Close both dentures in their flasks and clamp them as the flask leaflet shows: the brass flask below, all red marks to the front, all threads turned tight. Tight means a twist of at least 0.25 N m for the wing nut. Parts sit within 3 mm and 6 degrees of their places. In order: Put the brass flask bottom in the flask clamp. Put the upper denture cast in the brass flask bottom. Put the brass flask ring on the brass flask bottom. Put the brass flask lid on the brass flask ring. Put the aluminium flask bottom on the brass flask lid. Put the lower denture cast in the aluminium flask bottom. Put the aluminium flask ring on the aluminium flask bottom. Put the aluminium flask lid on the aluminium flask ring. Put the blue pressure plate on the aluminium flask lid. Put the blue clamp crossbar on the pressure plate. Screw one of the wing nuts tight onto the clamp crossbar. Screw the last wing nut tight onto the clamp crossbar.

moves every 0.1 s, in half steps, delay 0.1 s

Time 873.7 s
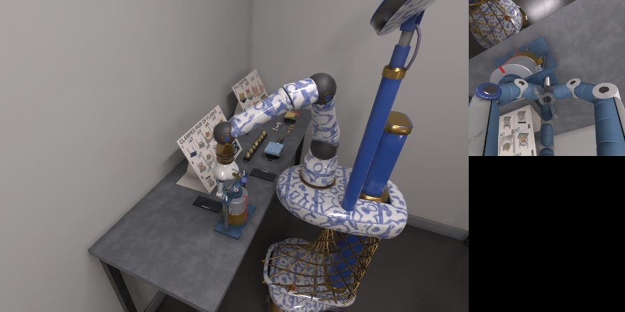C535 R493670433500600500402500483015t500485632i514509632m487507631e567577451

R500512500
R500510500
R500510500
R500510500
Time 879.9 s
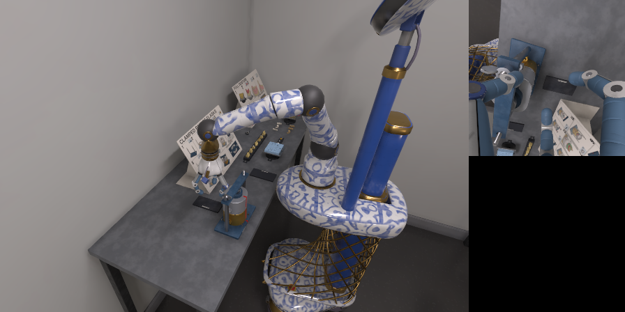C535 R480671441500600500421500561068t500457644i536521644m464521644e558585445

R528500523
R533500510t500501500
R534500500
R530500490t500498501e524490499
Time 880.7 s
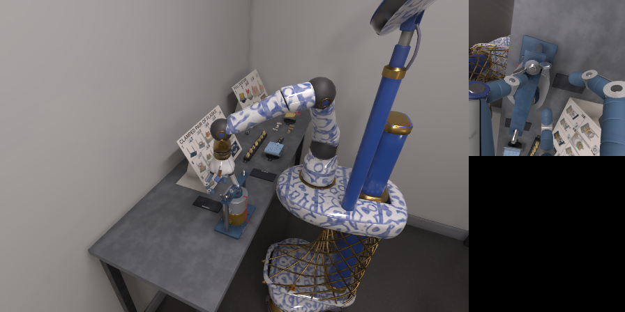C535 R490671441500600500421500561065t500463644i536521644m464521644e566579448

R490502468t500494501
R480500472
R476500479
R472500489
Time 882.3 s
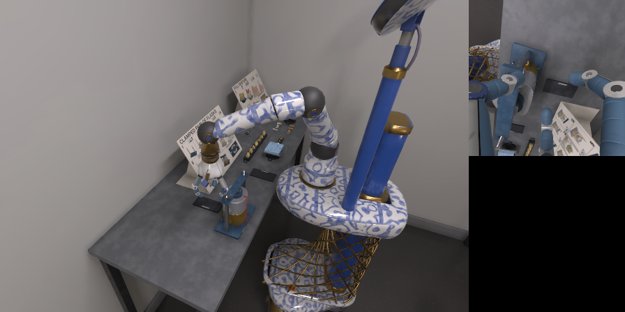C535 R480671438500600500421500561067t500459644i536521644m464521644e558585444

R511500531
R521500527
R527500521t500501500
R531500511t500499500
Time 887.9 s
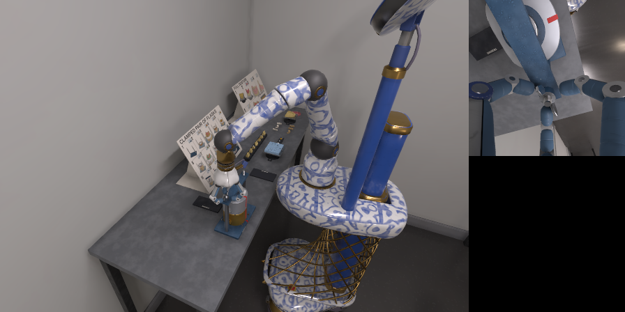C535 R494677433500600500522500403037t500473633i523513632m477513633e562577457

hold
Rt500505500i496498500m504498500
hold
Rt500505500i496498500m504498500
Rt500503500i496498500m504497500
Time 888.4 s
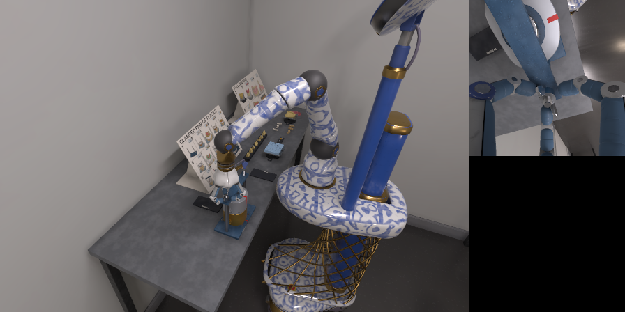C535 R494677433500600500522500403031t500477633i521512633m480512633e562577457

Rt500503500i496498500m504497500
Rt500503500i496498500m504497500
Rt500503500i496497500m505498500
Rt500504500i496497500m505498500
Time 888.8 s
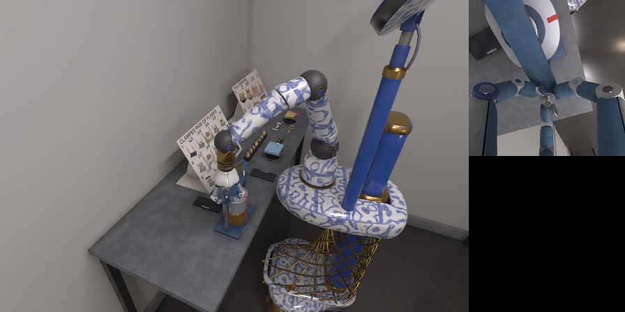C535 R493677433500600500522500403022t500481633i516510633m484509633e562577457

Rt500504500i500499500m500500499
Rt500499500i499500500m502499499
Rt500504497i492496495m509495494
Rt500509493i484491488m517491488
Rt500515489i479488482m522488482
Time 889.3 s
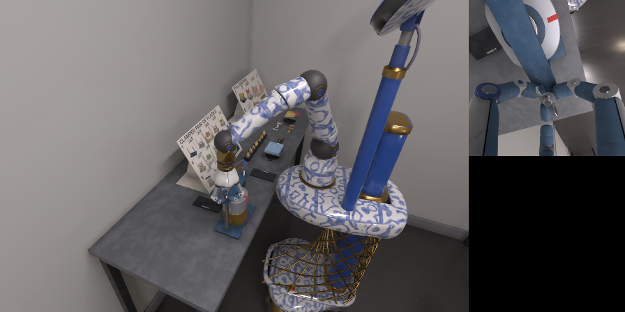C535 R493677433500600500522500403018t500483632i515508633m485508633e562577457

hold
R501498501500522500500
R501498501500564500500
R501498501500600500500m521490483
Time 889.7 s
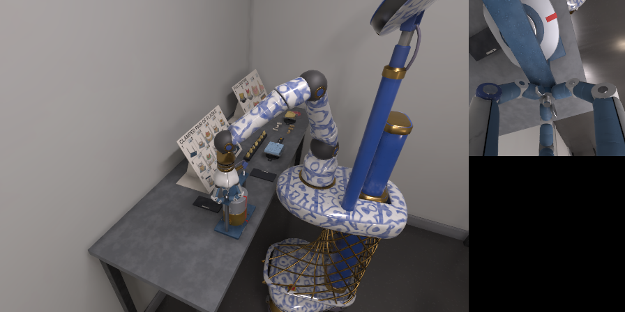C535 R493677433500600500518500402015t500485632i514507632m486507632e562577457

R501498501500614500500t500513491
R500498503500618500500e510504476
R500498503499616499500
R501498501500618500500
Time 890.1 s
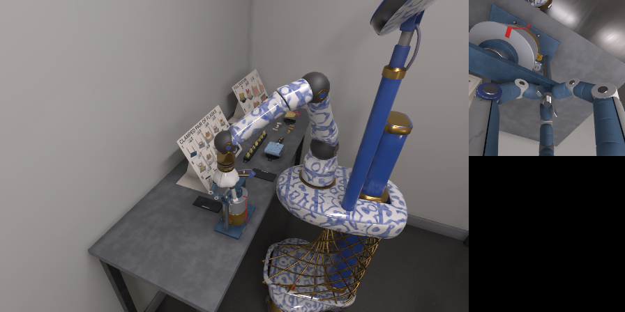C535 R493677433500600500445500417015t500485632i514508632m486507632e563578453

R500498503500618500500
R500498503500608500500e511508475
R500498503500590500500
R501498501500574500500
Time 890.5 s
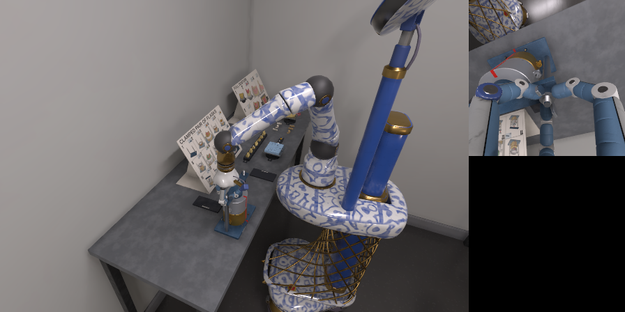C535 R493677433500600500401500483015t500485632i514507632m487507632e565579449

R500498503499568501500
R500498503500568500500
R501498501500568500500i478491483m520490484e507510479
R500498500499568499500
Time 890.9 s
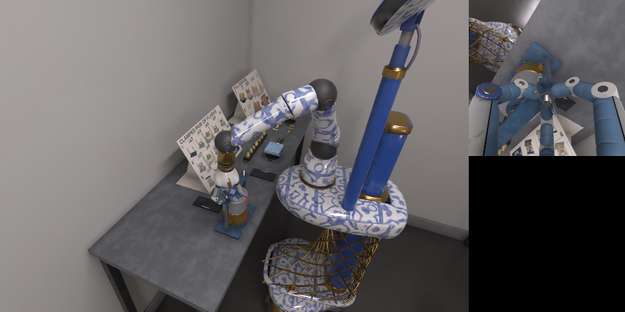C535 R493677433500600500406500534015t500485632i515506632m487507632e567580445

R500500500499568499500
R500500500500570500500
R500500500500570500500
R497500500500566500500t500513490i475494482m517488484
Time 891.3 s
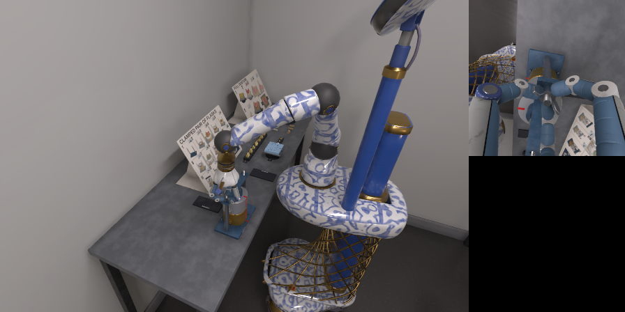C535 R494677433500600500433500574015t500485632i517505632m489509632e568582441

R497500500500564500500e506514475
R496500499500550500500i473496482m514487485
R494500500501528499500
Ri472497481m512485486
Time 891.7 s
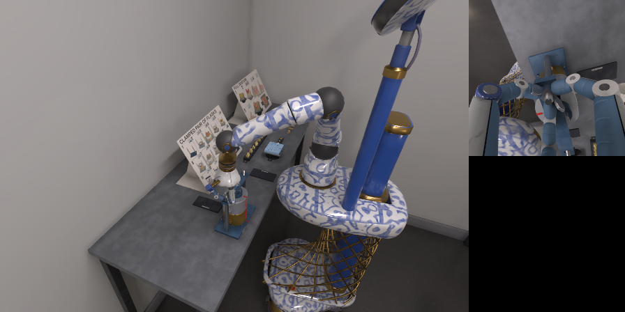C535 R494677433499600499469500595016t500485632i519504633m492510632e570584438

hold
hold
R496500501500486500500t500507495i482498491m508492493
R499500501500470500500t500501500i498499500m501499500
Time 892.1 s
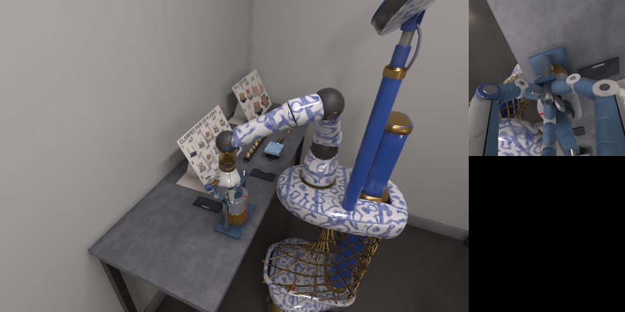C535 R494677433499600500472500596015t500485632i519505633m492510631e570584437

R500500500500462497500t500499500i501500500m500501500
R500500500500464497500t500498500i502500500m499502500
R500500500500474500500t500498499i501501499m498501499
R500498500500484500500t500497499i502501499m498502499
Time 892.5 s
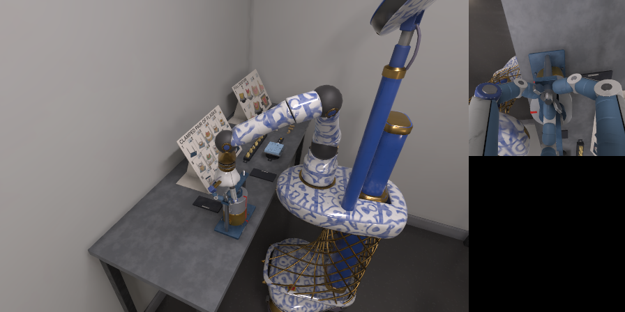C535 R494677433500600500450500587018t500483632i520505633m490510632e569583440

R501482501500492500500t500493500i505505500m491504500
R501464501t500498501i501504500m494502501
R501442501t500494501i503506500m490502501
R500430500i501504500e518486516
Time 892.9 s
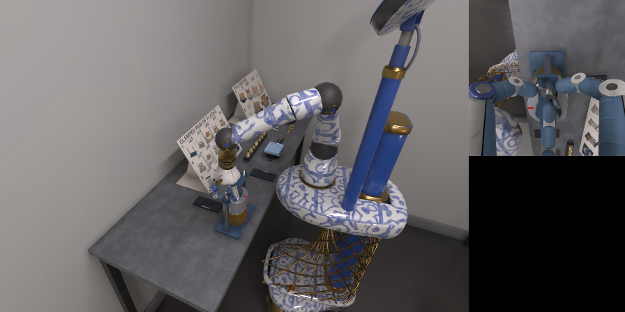C535 R494674433500600500444500583029t500478632i523509633m484513632e570581442

R500442500i500503500
R500462500t500498500
R500482500m499500500
hold
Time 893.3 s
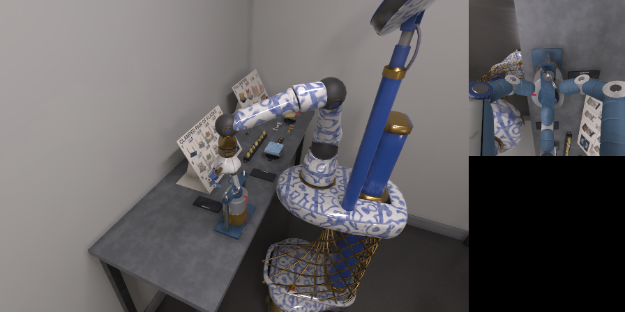C535 R495662433500600499444500583036t500474633i524513633m478514633e573579445

R500500500
hold
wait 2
B499497498
B497488490
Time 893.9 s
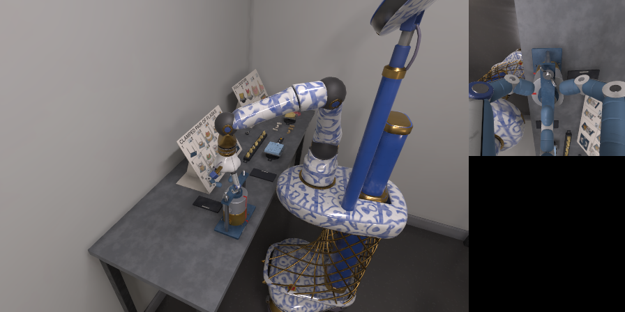C535 R494661433500600500444500583037t500474633i523513633m478514633e573579445

B493476479
B490465470
B488458464
B487455462
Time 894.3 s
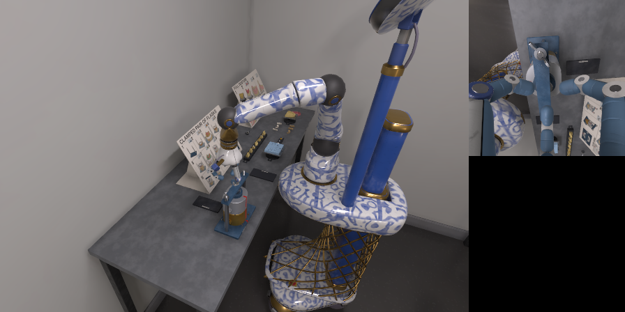C535 R497661447500600500448500586037t500474633i523513633m478514633e576579454

B487457463
B489463468
B493474477
B496486488
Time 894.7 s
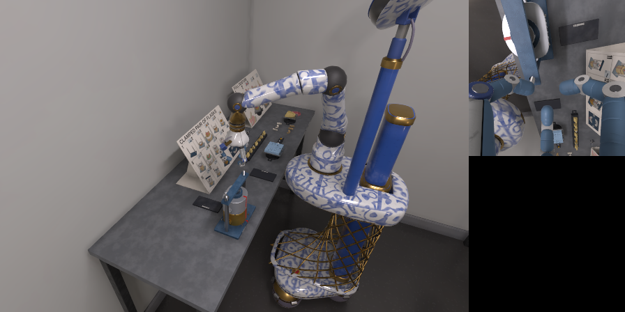C535 R504661474500600499458500591037t500474633i523513633m478514633e583579473

hold
hold
hold
hold
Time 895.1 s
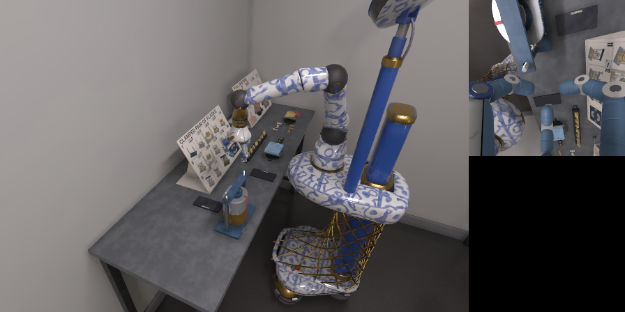C535 R506661479500600499459500591037t500474633i523513633m478514633e585578477

hold
hold
R505500518500494500500
R511500540500488500500
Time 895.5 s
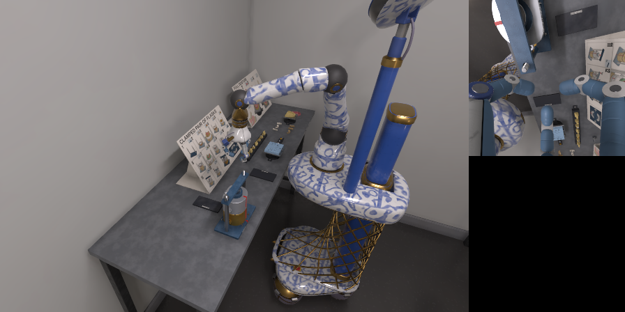C535 R506661479500600500459500591037t500474633i523513633m478514633e585579477

R519500574500480500500
R527502601500472500500
R529504620500466500500
R528508624502464501500
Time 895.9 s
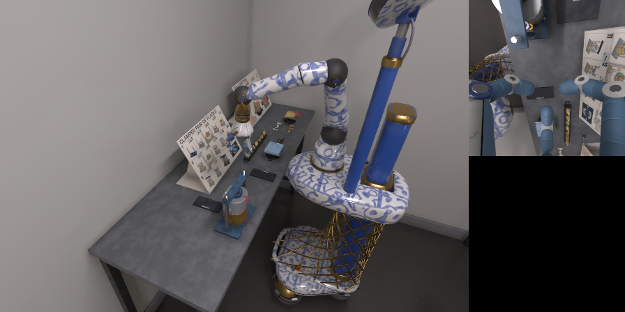C535 R509662493500600499447501585037t500474633i523513633m478514633e587574485

R526514628503462499500e503488546
R524516624503462499500e490496535
R521520624503464499500e481500531
R519526627502464501500e469504530
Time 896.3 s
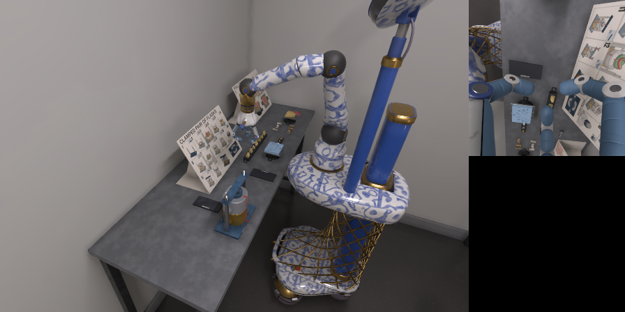C535 R515664518500600499427500568037t500474633i523513633m478514633e587572496

R515530625503464499500
R514534624503464499500
R511538622501464498500
R508542622500464500500
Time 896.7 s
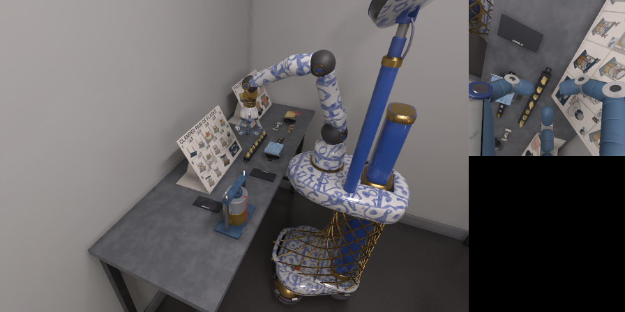C535 R519671544500600499412500547037t500474633i523513633m478514633e579573502

R505546623502466501500
R504548620502466501500
R501550618502466501500e440544565
R501552618502466501500e443550572
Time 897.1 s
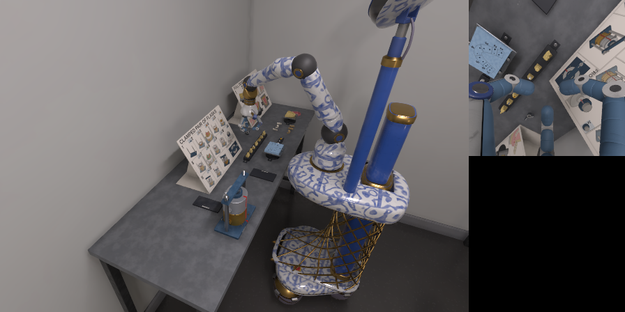C535 R520680569500600499403501524037t500474633i523513633m478514633e566580514

R500552616502466501500
R501550618503466502500
R500552619503466502500
R500552616502466501500
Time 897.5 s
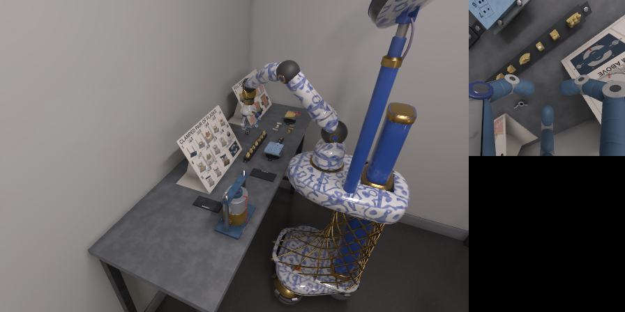C535 R521691594501600499400501499037t500474633i523513633m478514633e556591531

R498552618502466501500
R500550616503466502500
R500544602503470502500e499574579
R500538585502476501500e502572567
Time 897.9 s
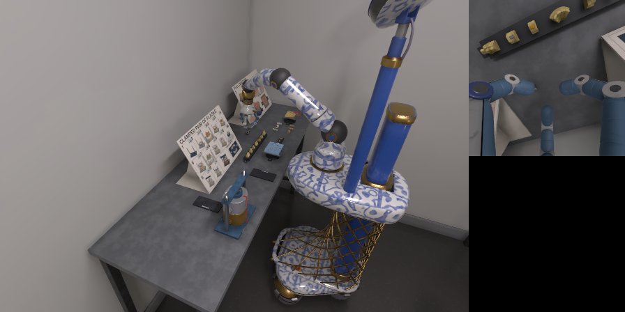C535 R521702618501600499403501475037t500474633i523513633m478514633e553606551

R497526561502484501500e504554547
R497516537502488504500
R497506515
R497500505502498501500
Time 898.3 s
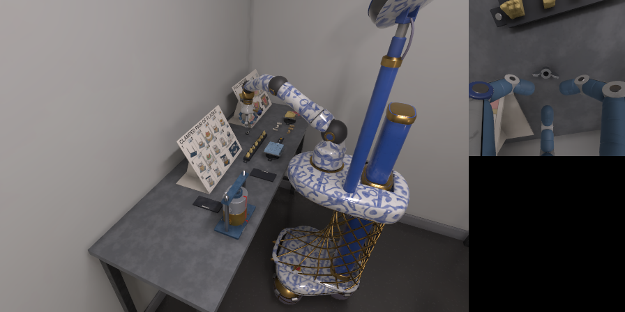C535 R522708632500600499407500462037t500474633i523513633m478514633e554618563

R499498502
hold
R501500498500502500500
R502508497500510500500
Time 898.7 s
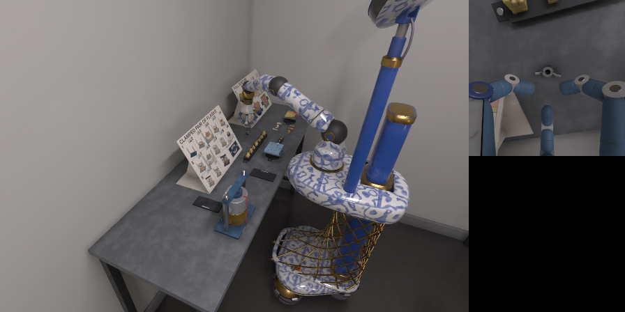C535 R522708633500600500408500462037t500474633i523513633m478514633e554618563

R505520493500518500500
R505536493500516500500
R503548495500510500500
R502556497500506500500
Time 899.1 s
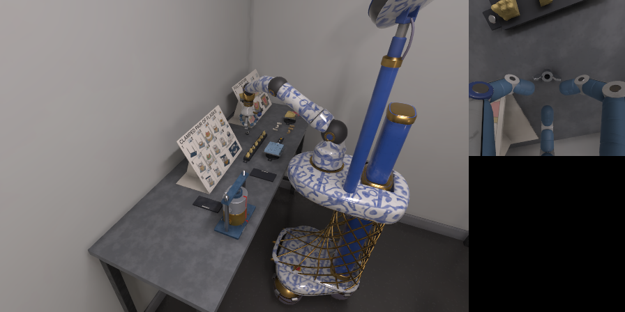C535 R522712632500600500405500470037t500474633i523513633m478514633e553619563

R500556500
R500546500
R500532500
R500516500
